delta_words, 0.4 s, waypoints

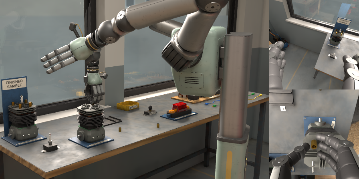R -206 459 1802, 0 100 1, 77 1 -64, 19, tips 0 -19 145, 23 13 145, 0 18 147, -23 14 145. L -263 192 1303, -78 50 38, 44 0 90, 126, tips 0 76 145, 23 -74 147, 0 -74 147, -23 -74 147. Base. Camera 661, 0 22 98, 100 -1 0

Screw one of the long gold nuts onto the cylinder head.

R away 1 ccw 45 close 10t500503500i500499501m500494500r500499501 L right 0 tipaway 0 B500500500
